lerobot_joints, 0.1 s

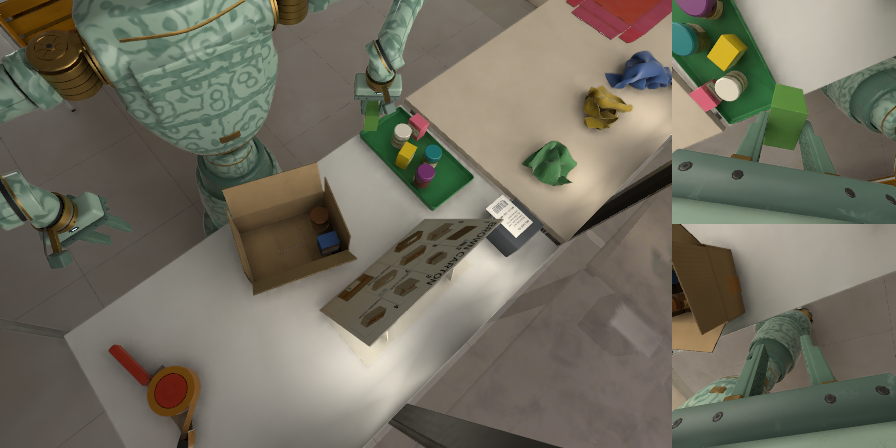R joints 91 84 -75 127 -108 105 12, 358 -317 1042, 1 26 -97, -1 -97 -26, 40. L joints 87 87 -82 137 -130 119 -19, 297 364 983, -11 7 -99, -49 -87 -1, 37. Torso joints 322. Base. Camera 811 -87 1765, -32 23 -92, 50 86 5
{"right_j1.pos": 91.3, "right_j2.pos": 83.5, "right_j3.pos": -74.6, "right_j4.pos": 127.4, "right_j5.pos": -107.7, "right_j6.pos": 105.2, "right_j7.pos": 12.0, "right_grip.pos": 36, "left_j1.pos": 87.0, "left_j2.pos": 86.8, "left_j3.pos": -81.8, "left_j4.pos": 137.1, "left_j5.pos": -130.0, "left_j6.pos": 118.6, "left_j7.pos": -19.1, "left_grip.pos": 33, "t1.pos": 321.9, "forward.pos": 0.0, "left.pos": 0.0, "turn_left.pos": 0.0}

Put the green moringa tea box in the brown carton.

{"right_j1.pos": 91.1, "right_j2.pos": 83.6, "right_j3.pos": -74.7, "right_j4.pos": 127.4, "right_j5.pos": -107.6, "right_j6.pos": 104.9, "right_j7.pos": 12.0, "right_grip.pos": 36, "left_j1.pos": 92.0, "left_j2.pos": 78.6, "left_j3.pos": -83.8, "left_j4.pos": 137.3, "left_j5.pos": -130.3, "left_j6.pos": 122.5, "left_j7.pos": -21.9, "left_grip.pos": 33, "t1.pos": 322.9, "forward.pos": 0.0, "left.pos": 0.0, "turn_left.pos": 0.0}
